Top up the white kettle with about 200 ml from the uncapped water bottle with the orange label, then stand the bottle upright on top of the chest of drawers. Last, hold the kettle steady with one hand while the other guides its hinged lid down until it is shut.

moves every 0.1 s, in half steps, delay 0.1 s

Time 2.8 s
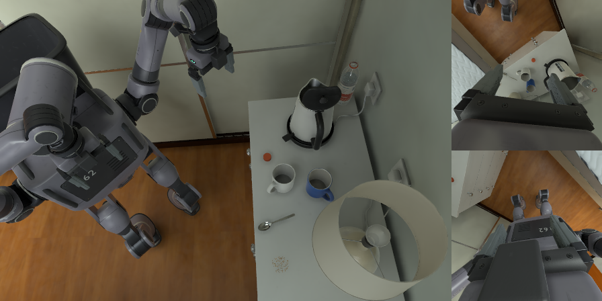C562 R397660323501600500430500429094e333627297 L470655382501600500570500572094e431634432

hold
R500504500 L500504500
R500516500e500516500 L500516500e500516500
R500530500e500532500 L500530500e499532498
R500544500e500544500 L500544500e500544500
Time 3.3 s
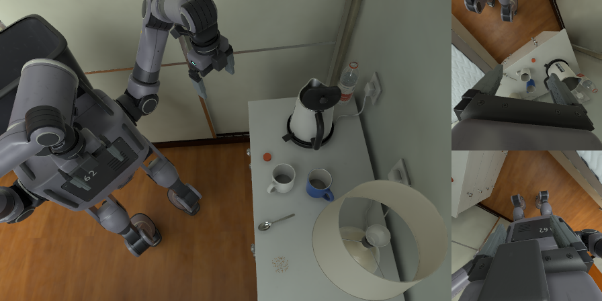C562 R397662323501600500430500429094e333627296 L470657382501600500570500572094e431635432

R500552500e498544496 L500552500e500546504
R500554500e498544496 L500552500e501546506
R500546500e499542498 L500546500e501544502
R500542500e500542500 L500542500e500542500
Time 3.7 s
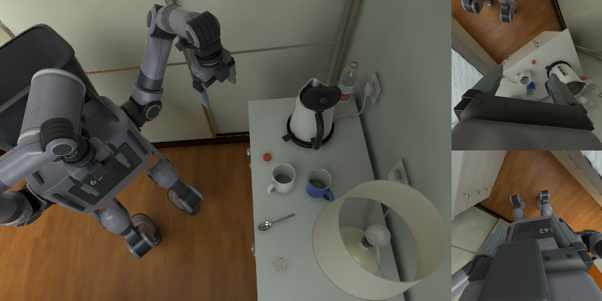C562 R397674323501600500430500429094e333639296 L470669382501600500570500572094e431646433

R500540500e500542500 L500540500e500542500
R500542500e500542500 L500542500e500542500
R500542500e500542500 L500544500e500542500
R500540500e500542500 L500542500e500542500
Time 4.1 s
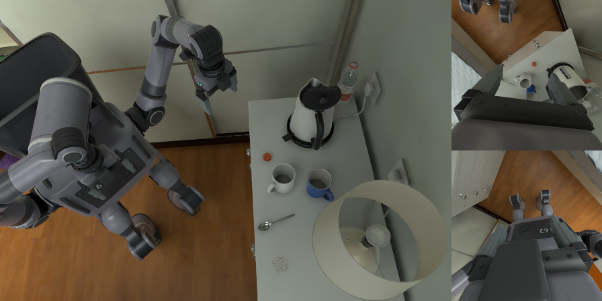C562 R397682323501600500430500429094e333645296 L470676382501600500570500572094e431653433

R500540500e500542500 L500540500e500542500
R500536500e501542502 L500534500e500540496
R500524500e501538506 L500524500e498534492
R500510500
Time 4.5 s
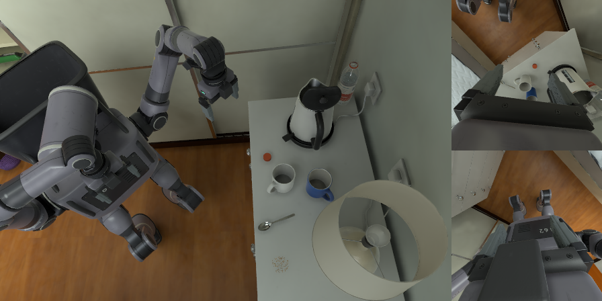C562 R397690323501600500430500429094e333654296 L470684382501600500570500572094e431662433

hold
hold
hold
hold
L507504505501502493500
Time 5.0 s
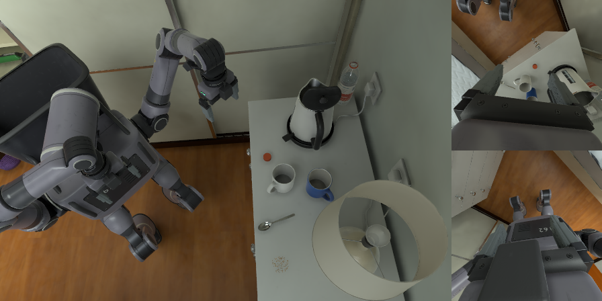C562 R397690323501600500430500429094e333657297 L470685382501600500570500572094e431664432

L516508512503502485500
L528514521507504476500
L536518528510506467500
L546522539514508458500
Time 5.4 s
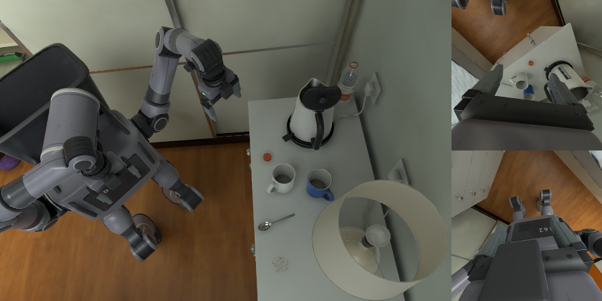C562 R397690323501600500430500429094e333657297 L473686384510599502571491570094e430664435

L555524547517508452500
L561526553519510451500
L563526557522512452500
L566526562526512452500
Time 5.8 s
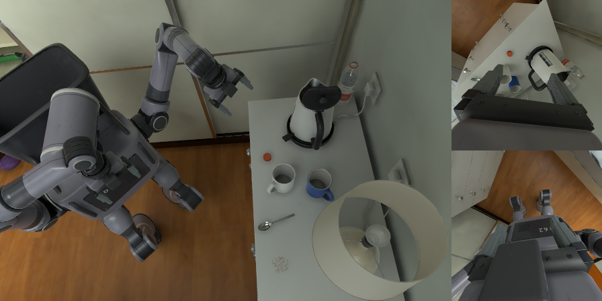C562 R397690323501600500430500429094e333657297 L484691393542590512567461563094e428669444

L568526566529512453500e493544554
L570528571531514456500e493550554
L572528575534514459500
L573528576538514461500
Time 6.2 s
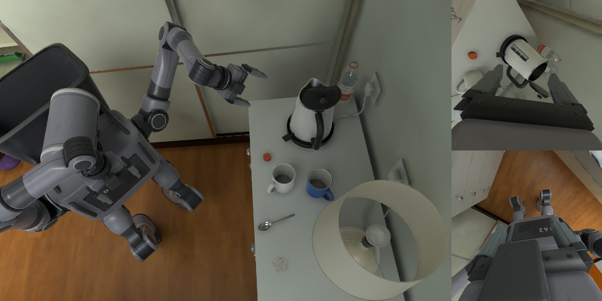C562 R397690323501600500430500429094e333657297 L498697406570568522554430546094e427678456

L574528578540516465500e484554545
L575530580543518470500e474542539
L575532580545518473500e467528532
L574532578547520477500
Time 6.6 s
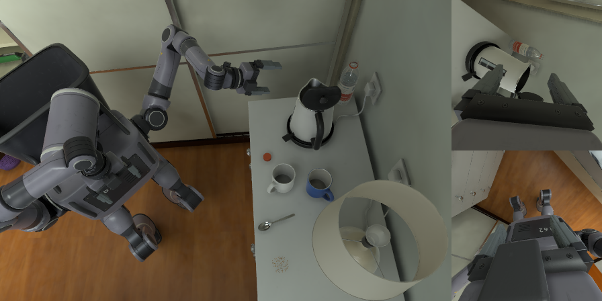C562 R397690323501600500430500429094e333657297 L513703422587541527537409517094e424689465

L572530575547522481500
L570530571548522483500
L569530565547524486500
L565530558549526489500
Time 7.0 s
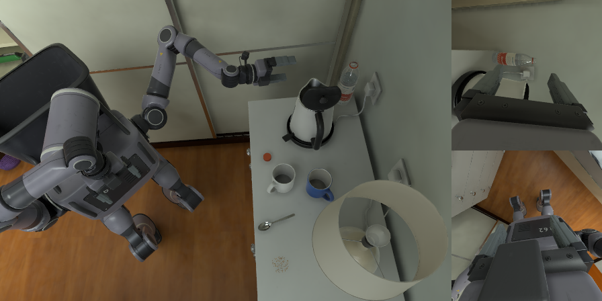C562 R397690323501600500430500429094e333657297 L528709436596519522523405480094e419693469

L563528553548526492500
L561528545549526494500
L559530538547526495500
L556528529547526495500
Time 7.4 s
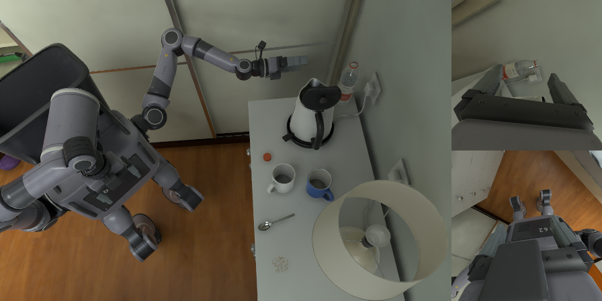C562 R397690323501600500430500429094e333657297 L542716446599508506510417445094e422698470

L554528523548528497500
L551528514548528497500
L549530506547526499500
L546530496547526499500
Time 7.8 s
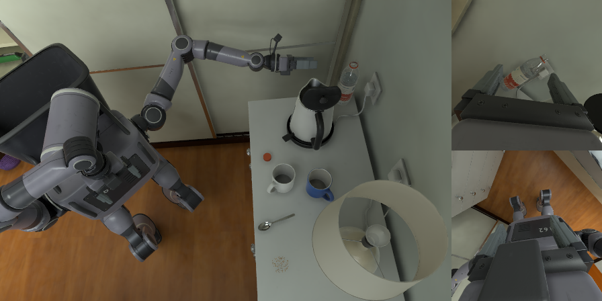C562 R397690323501600500430500429094e333657297 L553722450599506488494440420094e428709471

L542530489547526499500
L540528481547526499500
L539528475548524501500
L533526473544520501500
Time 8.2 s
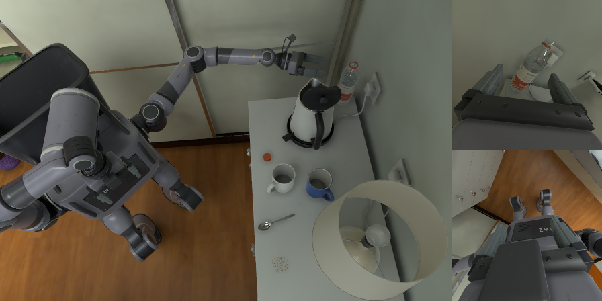C562 R397690323501600500430500429094e333657297 L562728447595513472477471407094e437720468

L527522474535516502500
L519514481526512502500
L513510486519508501500
L507506492512504501500
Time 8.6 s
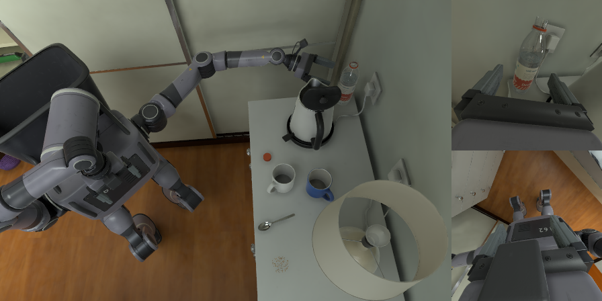C562 R397690323501600500430500429094e333657297 L568733442591522464465496407094e445722462

hold
hold
hold
L514506492498496501500
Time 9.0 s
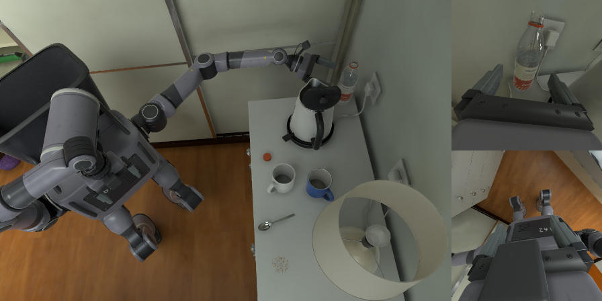C562 R397690323501600500430500429094e333657297 L568733441590524464463500407094e447723461

L530514484498492501500
L549520473499486503500
L562522476499482503500
L563520477500482500500
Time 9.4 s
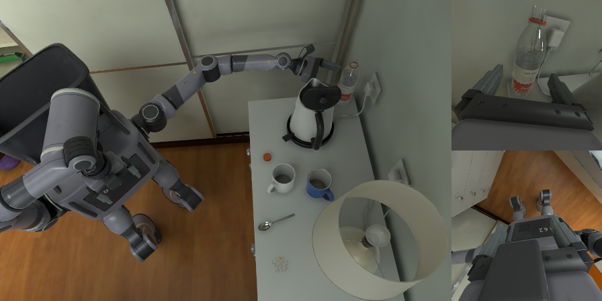C562 R397690323501600500430500429094e333657297 L574736438592525469468499405094e451724456

L554518487500484500500
L542510493500488500500
L529508495500490500500
L517506498
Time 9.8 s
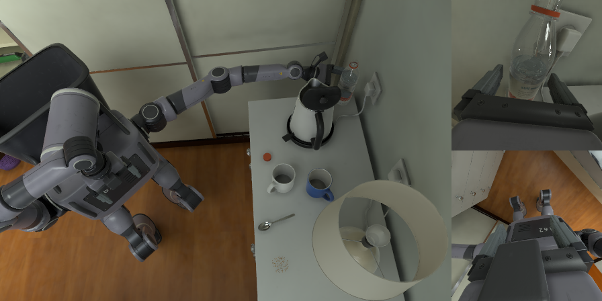C562 R397690323501600500430500429094e333657297 L585739434594525479478499402094e461727443

hold
hold
L500498500500500500492
hold
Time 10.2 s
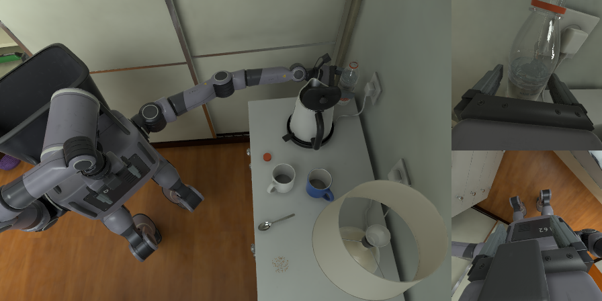C562 R397690323501600500430500429094e333657297 L587740434595525481480500402094e463727440

hold
L500502500500500500492
hold
L500500500500500500492
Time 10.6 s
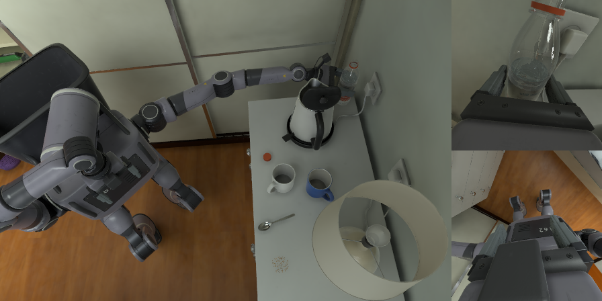C562 R397690323501600500430500429094e333657297 L587740434595525481481500402079e463727440

hold
L500500500500500500492
hold
L500502500500500500492
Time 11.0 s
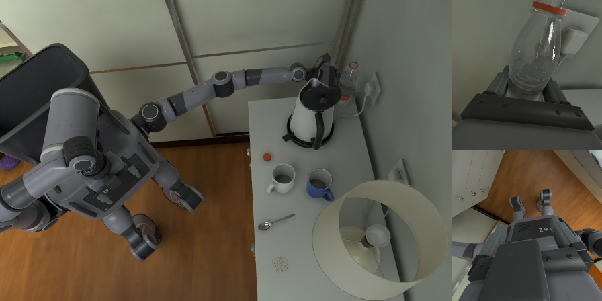C562 R397690323501600500430500429094e333657297 L587740434595525481481500402064e463727440

hold
hold
L499500498
L496488500500500500492
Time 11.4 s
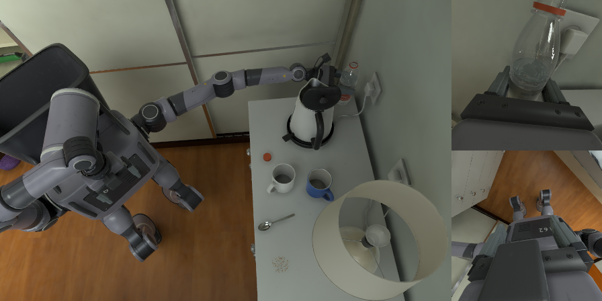C562 R397690323501600500430500429094e333657297 L587740434595525481481499402062e463727440

L489474501
L487456505505502497500
L485450506515504494500
L484448509526504493500
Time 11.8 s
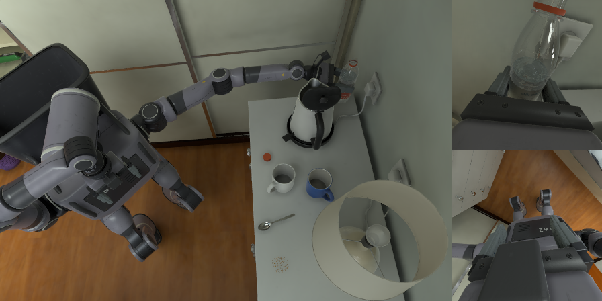C562 R397690323501600500430500429094e333657297 L586736434595525481480501402061e461725443

L481448510532506492500
L476448511535506490500
L473450510537506489500
L472452506537506489500
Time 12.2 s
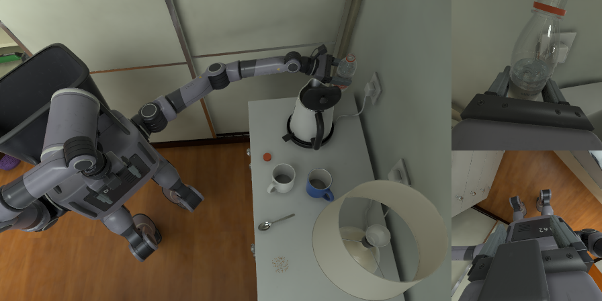C562 R397690323500600500430500429094e333657297 L582726437596524483477523405061e458723448

L471452505537506489500
L468456504537506489500
L464458501536504487500
L462460498537502489500
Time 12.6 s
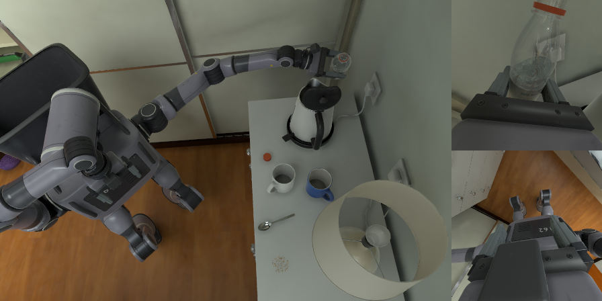C562 R397690323500600500430500429094e333657297 L575716438597521486477552418061e452723456

L460460494537502489500
L459460491537502489500
L458462489537502489500
L463468486534500491500
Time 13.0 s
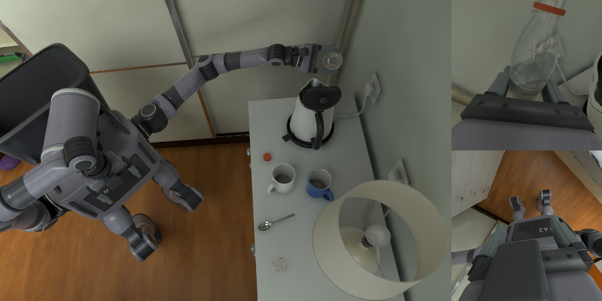C562 R397690323500600500430500429094e333657297 L568709438598517489480571433061e448723460

L469476485527498492500
L476482486519498494500
L484486491514500497500
L491492496
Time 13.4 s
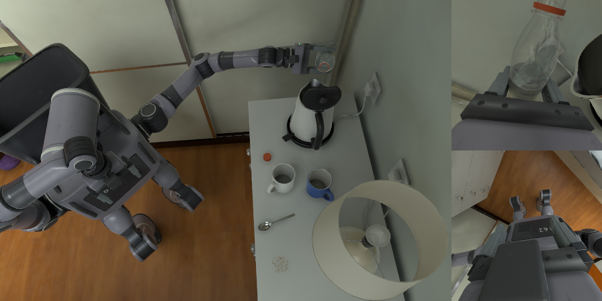C562 R397690323500600500430500429094e333657297 L561703435599513493485584448061e444723463

L496496497
L499498498502500499500
hold
hold
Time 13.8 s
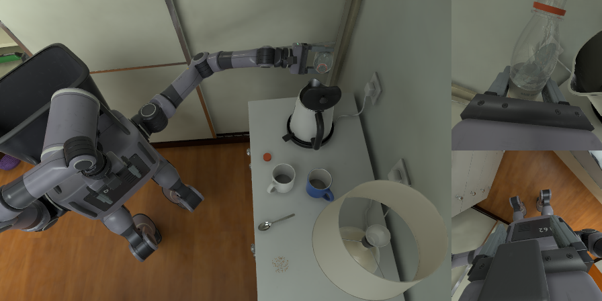C562 R397690323501600500430500429094e333657297 L560703434599513493485586451061e444723463

L502510508516500496500
L504520516529498491500
L503514519537498489500
L502498512537500489500
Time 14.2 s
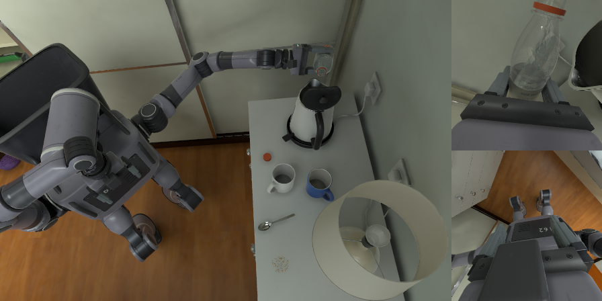C562 R397690323501600500430500429094e333657297 L561705436599511495488591460061e443723464

L501490506535500490500
L500488504533500489500
L499488503526500493500
L498490501518500495500e503504501
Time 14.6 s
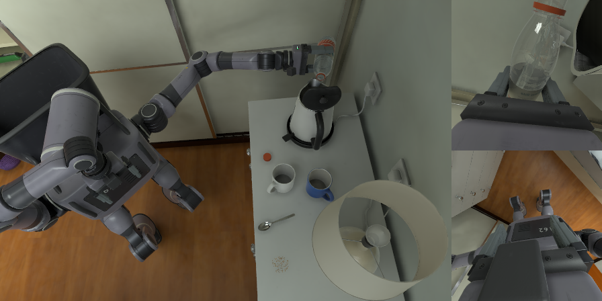C562 R397690323501600500430500429094e333657297 L561704438600503497496599487061e442723465

L500492500510500497500e503508501
L500494500505500497500
L500496500504500498500
hold
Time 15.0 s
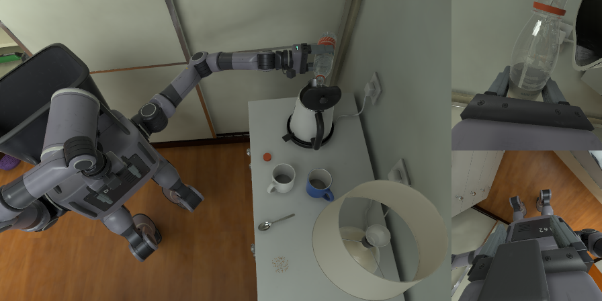C562 R397690323501600500430500429094e333657297 L562703438600502497498600493061e442724465

L499498498502500499500
L497496499502500499500
L497496499504500498500
hold
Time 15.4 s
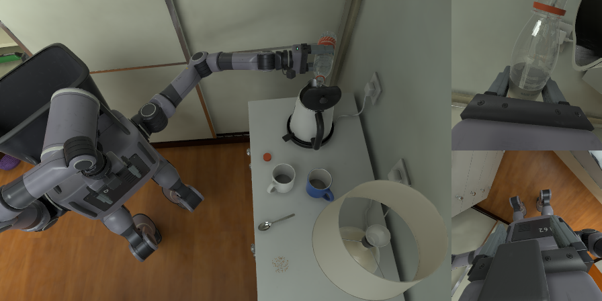C562 R397690323501600500430500429094e333657297 L561703438600501497499600495061e442724465

L500498500503500501500
L500498500503500501500
L500496500504500498500
hold
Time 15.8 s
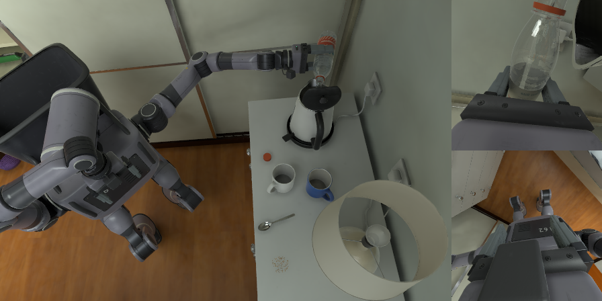C562 R397690323501600500430500429094e333657297 L561703438600501497498600497061e442724465

L500496500502500499500
L500496500502500499500
L499496498504500498500
hold
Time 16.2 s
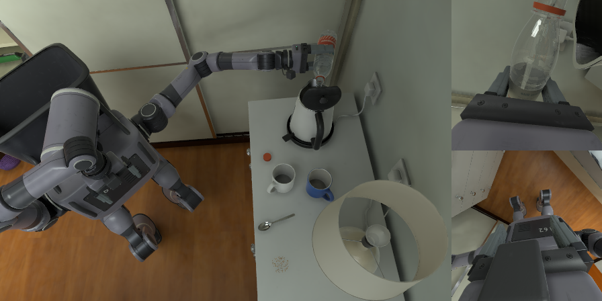C562 R397690323501600500430500429094e333657297 L561702438600500497500600498061e442724465

L499498498503500501500
L498498501
L500498500502500499500
L500496500504500498500
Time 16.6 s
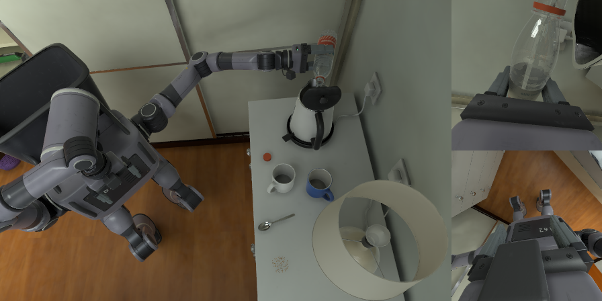C562 R397690323501600500430500429094e333657297 L561702438600501497499600500061e442724465

hold
L499496498502500499500
L500498500502500499500
L500498500504500498500
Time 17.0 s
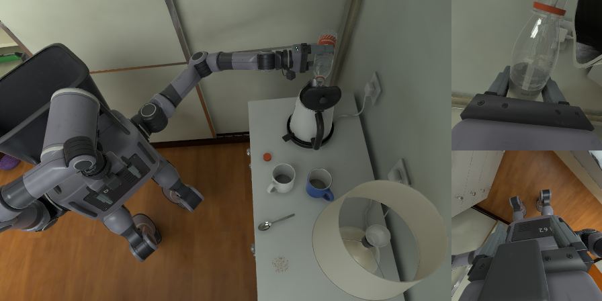C562 R397690323501600500430500429094e333657297 L561702438600500497500600502061e442724465

hold
L497498499
L497498499502500499500
L500496500
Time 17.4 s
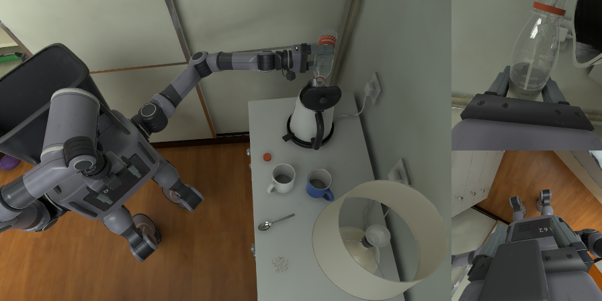C562 R397690323501600500430500429094e333657297 L561702438600499497501600503061e442724465

L500498500504500500500
hold
L499498498
L500496500502500499500
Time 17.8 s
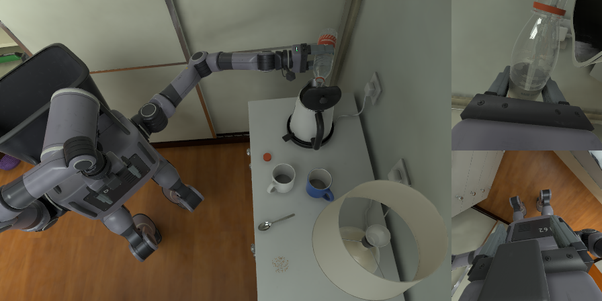C562 R397690323501600500430500429094e333657297 L561701437600499497501600505061e442724465

hold
hold
L500506500488500504500
L501512502476500506500
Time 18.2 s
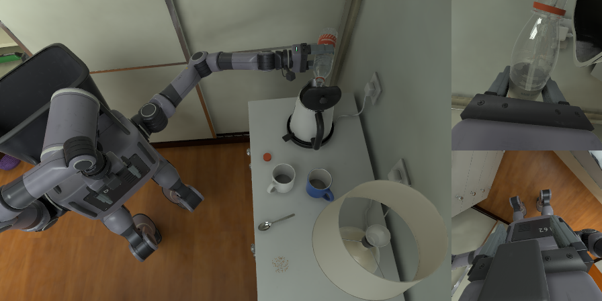C562 R397690323501600500430500429094e333657297 L561701438600499497502600506061e442723465

L501514502468500508500
L500512500468500508500
L499512498469500510500
L498512496469500510500
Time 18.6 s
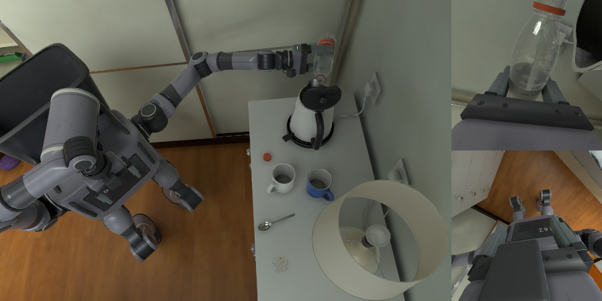C562 R397690323501600500430500429094e333657297 L562704438600503497496599486061e442724465

L497506495469500510500
L493500492468500508500
L473494496468498508500
L451494502465498507500
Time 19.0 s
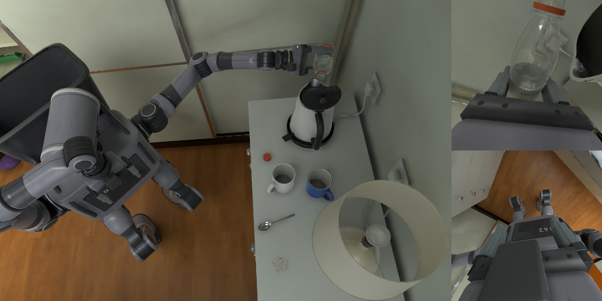C562 R397690323501600500430500429094e333657297 L561706437599510495489593464061e443724464

L441500505465496507500
L447510506465496507500
L454522507465496507500
L459528509463496507500e465518519
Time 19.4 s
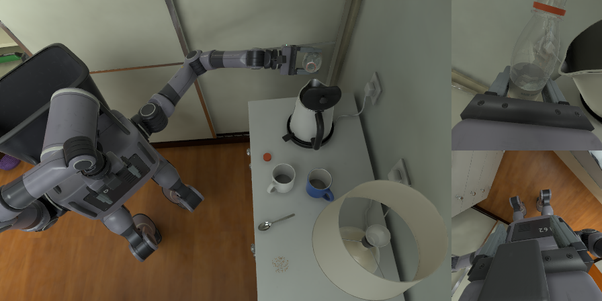C562 R397690323501600500430500429094e333657297 L550706437599514495486580441061e436725469

L463536507463496507500e467520515
L466542505465496507500e466524514
Re499494498 L468544504465496507500
L470548500464496508500e470518512
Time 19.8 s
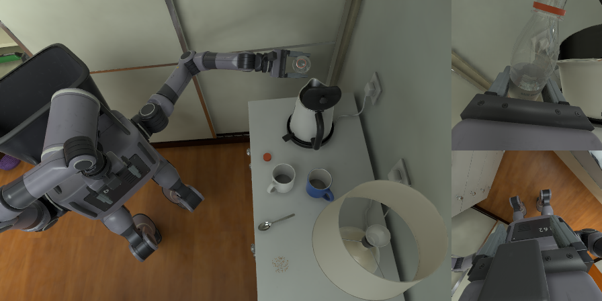C562 R397690323501600500430500429094e333656297 L542713439598518494485560422061e428729473

L473552496464496508500e471522509
L474548494465496507500e473520508
L474548489465496507500e475524504
L473550483464496508500
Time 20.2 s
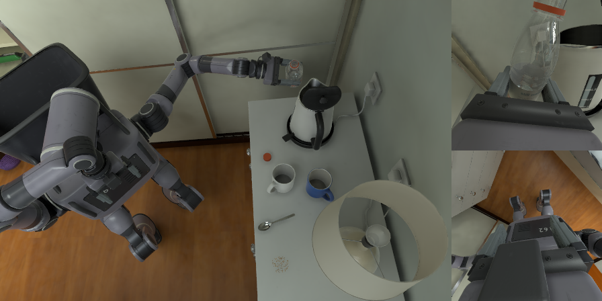C562 R397690323501600500430500429094e333656297 L536723438597521492485536408061e422734475

L473540476463496507500
L471536472465496507500
L476526472472496506500
L480518476480498504500
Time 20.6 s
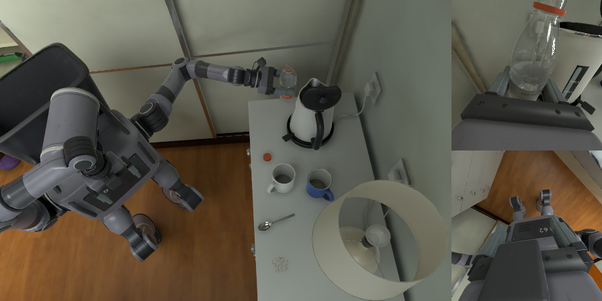C562 R397690323501600500430500429094e333656296 L531733434597524489486511401061e418740475

L491520487490500503500
L498528496496500502500
L500526500
L500518500
